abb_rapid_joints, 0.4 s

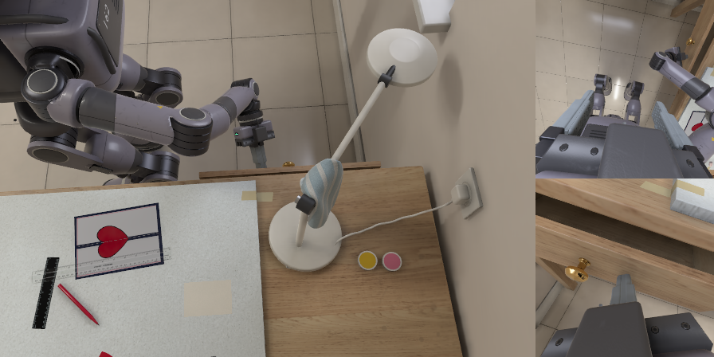R joints 86 21 -125 85 -120 101 -49, 477 -303 43, 15 -80 -58, -88 -38 29, 0. L joints 141 -3 -109 57 144 -102 57, 404 -6 464, 0 0 -100, 0 -100 0, 94. Torso joints 204. Camera 472 -807 1186, 2 38 -92, 100 -6 -1
T_ROB_R: MoveAbsJ [85.7,20.6,-124.8,84.8,-119.5,100.9,-49.2], vmax, fine, tool0;
T_ROB_R: g_MoveTo 0.0;
T_ROB_L: MoveAbsJ [141.1,-2.5,-109.4,57.4,143.5,-102.5,56.8], vmax, fine, tool0;
T_ROB_L: g_MoveTo 94.0;
Set_torso [204.4];

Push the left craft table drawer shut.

T_ROB_R: MoveAbsJ [85.2,24.5,-129.4,80.9,-121.7,101.5,-50.6], vmax, fine, tool0;
T_ROB_R: g_MoveTo 0.4;
T_ROB_L: MoveAbsJ [141.2,-2.6,-109.4,57.4,143.5,-102.4,56.9], vmax, fine, tool0;
